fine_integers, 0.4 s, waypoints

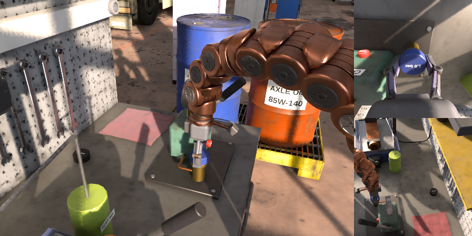R 459 328 99, 0 0 -100, -94 33 0, 58. Camera -258 441 648, 87 -5 -49, -5 -100 1
45912,32812,9934,18209,-25584,38,5841

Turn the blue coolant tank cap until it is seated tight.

45905,32822,11134,18193,-25596,39,7556
